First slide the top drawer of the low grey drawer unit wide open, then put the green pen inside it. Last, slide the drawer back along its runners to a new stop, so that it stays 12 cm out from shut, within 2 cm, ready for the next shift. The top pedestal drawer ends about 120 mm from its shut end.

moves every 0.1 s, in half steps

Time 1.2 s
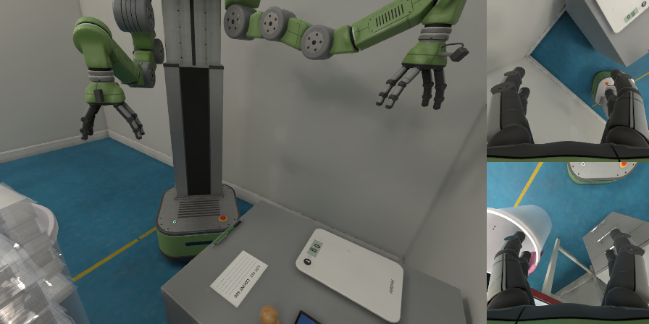C526 R405555410500600500599500516126t518426647i518574647m482574647r482426647e400520482 L615521405500600500401500484126t518574647i518426647m482426647r482574647e560486452

R498500502 L496498502
hold
hold
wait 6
R500500500 Lt500499500i500501500m500501500r500499500
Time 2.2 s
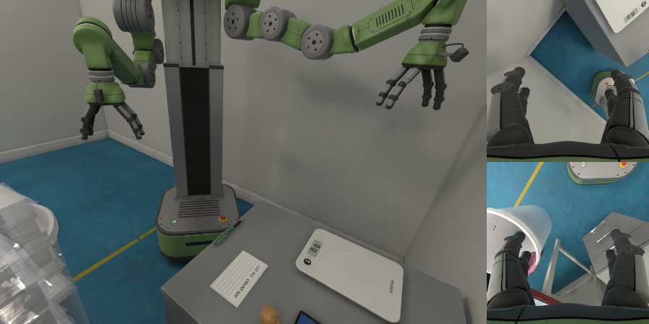C526 R405555410500600500599500516126t518426647i518574647m482574647r482426647e400520482 L615521405500600500401500484126t518574647i518426647m482426647r482574647e560485452

R514500494498496500500t500506500i500494500m500494500r500506500 Lt500494500i500506500m500506500r500494500
R532502488496490500500t500512500i500489500m500489500r500511500 Lt500488500i500512500m500512500r500488500
R552506479492484500500t500511500i500489500m500489500r500511500 Lt500489500i500512500m500512500r500488500
R568510473490480498500t500509499i500489499m500490499r500511499 Lt500491500i500511500m500511500r500489500
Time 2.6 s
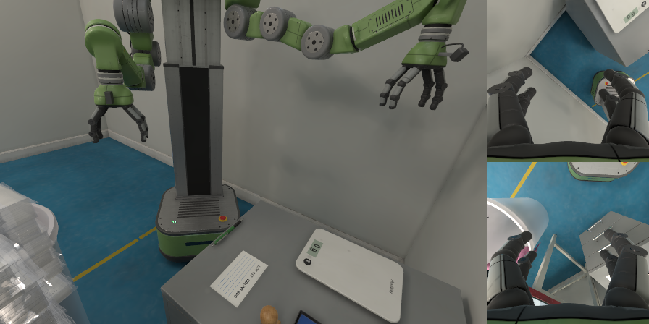C526 R412556407499600497597501523111t518437647i518564647m482564647r482436647e401523479 L615521405500600500401500484110t518563647i518437647m482437647r482563647e560485452

R582510467488476498500t500506500i500489500m500489500r500511500e516520472 Lt500494500i500511500m500511500r500489500
R590510463488472500500t500505500i500489500m500489500r500511500e520508472 Lt500495500i500511500m500511500r500489500
R594510463486472498500t500506500i500488500m500488500r500512500e526510468 Lt500495500i500511500m500511500r500489500e500498500
R596512463486472498500t500507500i500489500m500489500r500511500 Lt500493500i500511498m500511498r500489498
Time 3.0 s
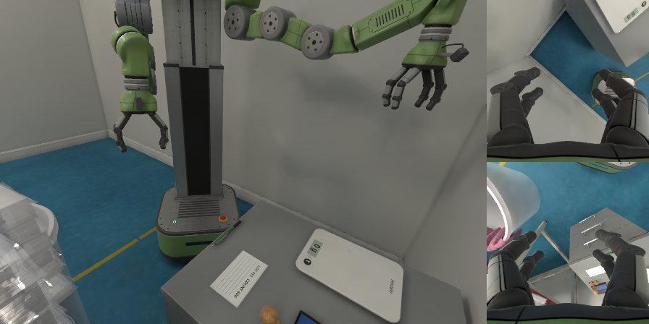C526 R433559398501599488590504543088t518445647i518549647m482549647r482451647e406526473 L615521405500600500401500484088t518555647i518451647m482451647r482549647e560485452

R594512461486472498500t500508500i500489500m500489500r500511500 Lt500492499i500511493m500511493r500489493
R594510461486472498500t500508500i500488500m500488500r500512500 Lt500491499i500512488m500512488r500488488
R594510461486472498500t500508500i500488500m500488500r500512500 Lt500491498i500512486m500512486r500488486
R594510461486472498500t500509500i500488500m500488500r500512500 L496496504t500491494i500511490m500511490r500489490
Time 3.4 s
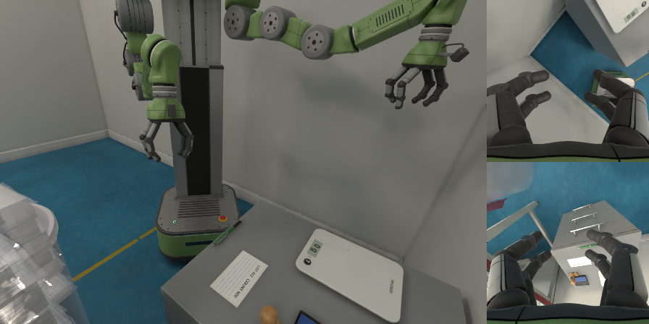C526 R452561391504598481581508558067t518454647i518537647m482537647r482463647e414529465 L615521405500600500401500484064t518546646i518465636m482465636r482535636e560485452

R592512461486470498500t500509500i500488500m500488500r500512500 Lt500491491i500511495m500511495r500489495
R590510461486472498500t500510500i500488500m500488500r500512500 Lt500490488i500510498m500510498r500490498
R582508467488474498500t500512500i500487500m500487500r500513500 Lt500489489i500506499m500506499r500494499
R568508471490478498500t500512500i500489500m500488500r500511500 Lt500491494i500504500m500504500r500496500
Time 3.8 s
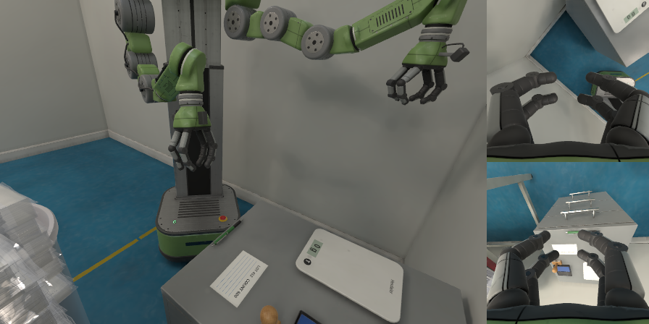C526 R472564383509596474568514572041t518466647i518523647m482524647r482477647e423529458 L615521405500600500401500484039t518532633i518477631m482477631r482523631e560485452

R550506480490484498500t500512500i500494500m500494500r500506500 Lt500493497i500502500m500502500r500498500
R534504486492490498500t500513500i500496500m500496500r500504500 Lt500495499
R516502494496494498500t500503499i500495498m500495498r500505498 Lt500495500
Rt500511495i500481492m500481492r500519492 Lt500496499i500501499m500501499r500499499
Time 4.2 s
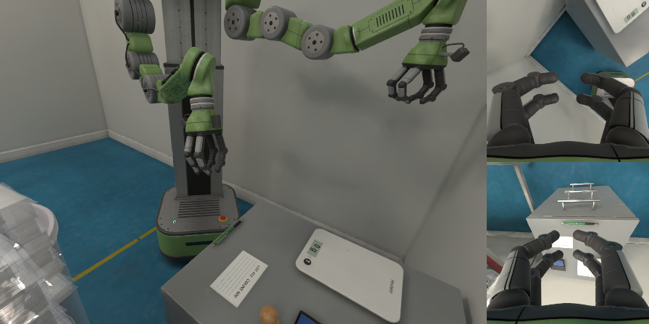C526 R480565379512595470561517578019t518480646i518515646m482515646r482485646e427528456 L615521405500600500401500484029t518524631i518479631m482479631r482521631e560485452

R498498500t500504500i500499500m500499500r500501500 Lt500495499i500505498m500505498r500495498
Rt500507499i500493498m500493498r500507498 Lt500500499i500501500m500501500r500499500
Rt500512496i500487494m500486493r500514493 Lt500498500i500504499m500504499r500496499
Rt500499501i500506502m500506502r500494502 Lt500500501i500498501m500498501r500502501
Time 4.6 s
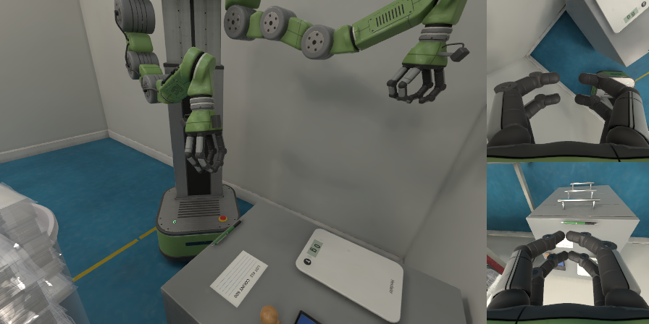C526 R480565379512595470561517577000t518490643i518503642m482506643r482494643e427528456 L615521405500600500401500484024t518521630i518482630m482482630r482518630e560485452

R496498502
R494498502
Ri500506502
hold
R498498502
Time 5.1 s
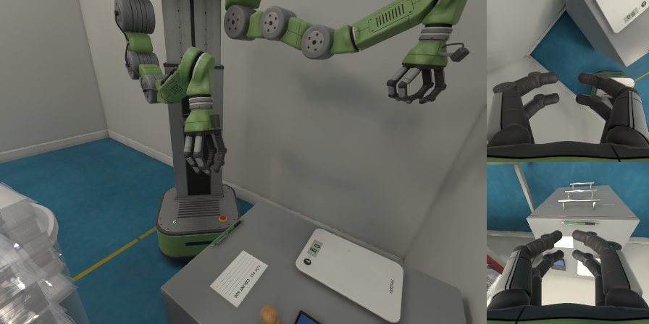C526 R480565379512595470561517577015t518484646i518515647m482515647r482485646e426528456 L615521405500600500401500484025t518521631i518479630m482479630r482521630e560485452

hold
hold
R498502502 L496502504
R498512502e502514498 L494510504e500516498
R498524502e502528498 L494522504e500526498
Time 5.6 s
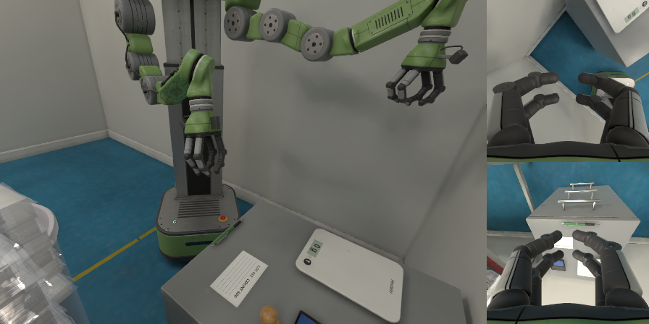C526 R480567379512595470561517577015t518484646i518515647m482515647r482485646e426530456 L615523405500600500401500484025t518521631i518479630m482479630r482521630e560487452

R498534502e502536498 L496532502e500534498
R498540500e502542498 L496538502e500542498
R498550502e500548498 L496548504e500552500
R498556502e500552500 L496554504e498556500
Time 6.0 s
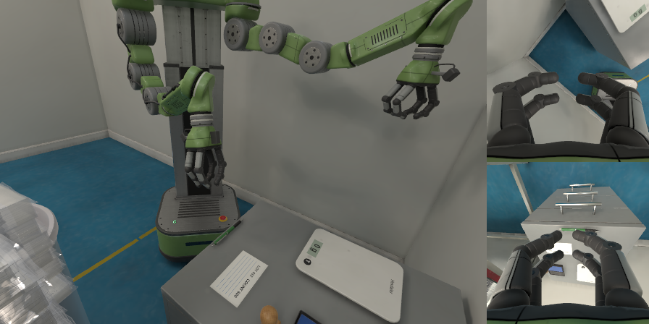C526 R480577379512595470561517577015t518484646i518515647m482515647r482485646e426539456 L615533405500600500401500484025t518521631i518479630m482479630r482521630e560496452

R498554502e500550498 L496552504e498554500
R498548500e502548498 L496548504e500550500
R498542500e502544498 L496544504e500546500
R498542502e502544498 L494542504e500544500
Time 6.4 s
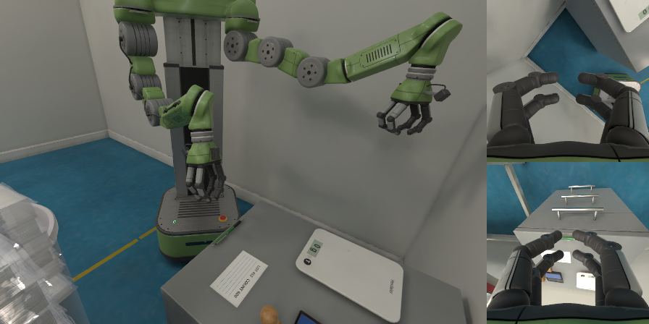C526 R480588379512595470561517577015t518484646i518515647m482515647r482485646e426549456 L615544405500600500401500484025t518521631i518479630m482479630r482521630e560507452

R498540502e502540498 L494538504e500542500
R500536502e502538498 L496534502e500538500
R500538500e502540498 L496536502e500540500
R498542502e502542498 L496540504e500544500
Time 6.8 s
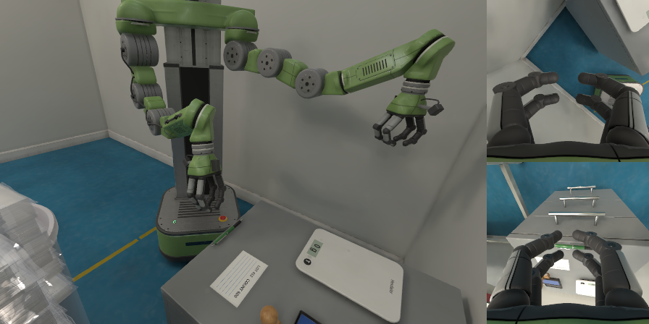C526 R480595379512595470561517577015t518484646i518515647m482515647r482485646e426558456 L615551405500600500401500484025t518521631i518479630m482479630r482521630e560516452

R498542502e500544498 L496542504e500544500
R498540502e500542498 L496538504e500542500
R498540500e500540498 L496538504e500542500
R498538500e500540498 L496536504e500540500
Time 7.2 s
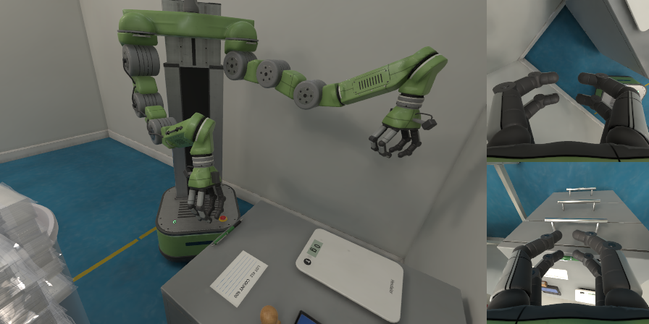C526 R480605379512595470561517577015t518484646i518515647m482515647r482485646e426567456 L615561405500600500401500484025t518521631i518479630m482479630r482521630e560525452

R498538502e502540498 L496538502e500540500
R498538502e502540498 L496536502e500540500
R498540502e502540498 L496538504e500542500
R498540500e502540498 L496536504e500540500
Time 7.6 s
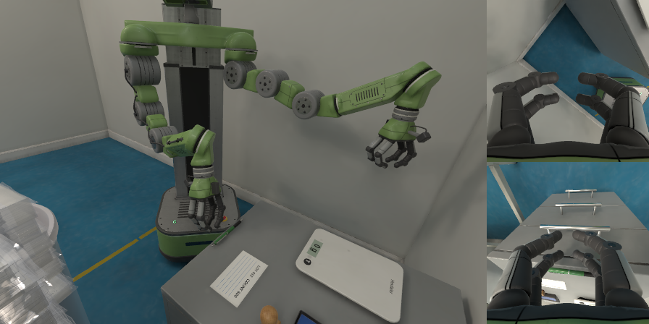C526 R480615379512595470561517577015t518484646i518515647m482515647r482485646e426576456 L615571405500600500401500484025t518521631i518479630m482479630r482521630e560534452

R498536500e502538498 L496534504e500538500
R500526500e502534496 L496526502e500532498
R500516502e502526496 L496516502e500522498
Le500510498
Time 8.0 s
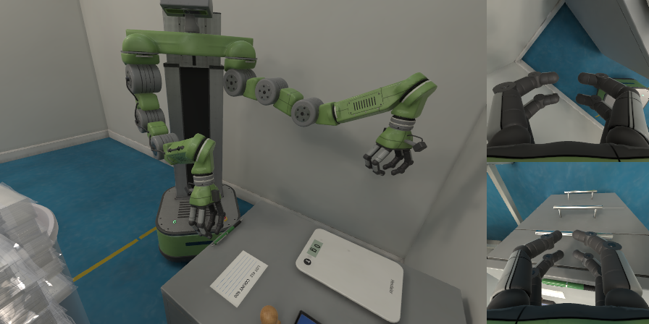C526 R480620379512595470561517578015t518484646i518515647m482515647r482485646e426583456 L615576405499600500401500484025t518521631i518479630m482479630r482521630e560540452

hold
hold
hold
hold
R502516498
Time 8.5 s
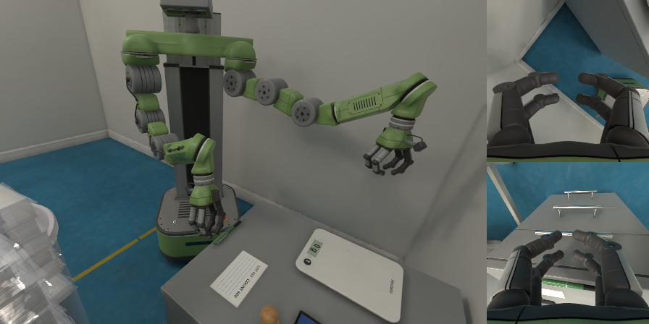C526 R480620379512595470561517577015t518484646i518515647m482515647r482485646e426584456 L615576405500600500401500484025t518521631i518479630m482479630r482521630e560541451

R506532494
R508548490 L496498504
R508554486
R506548486
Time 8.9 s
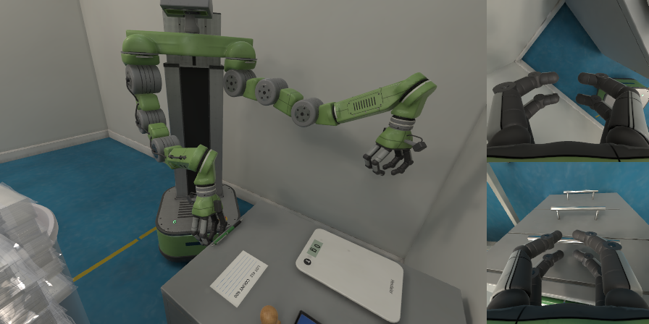C526 R482629377512595470561517577015t518484646i518515647m482515647r482485646e427586455 L615576405500600500401500484025t518521631i518479630m482479630r482521630e560541452

R504536490
R502524494
R500514498
R498504498
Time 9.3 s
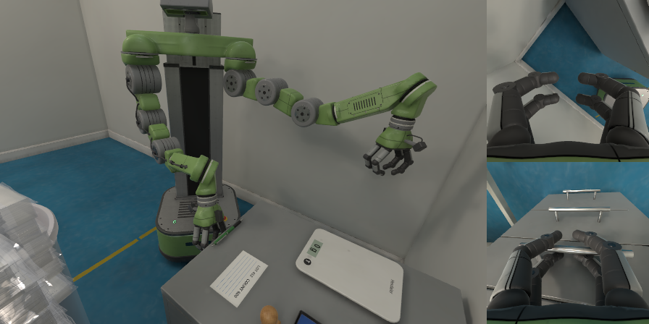C526 R483635375512595470561517577015t518484646i518515647m482515647r482485646e428587454 L615576405500600500401500484025t518521631i518479630m482479630r482521630e560541452

R498502500
hold
hold
R490498508 L486502490500506498500
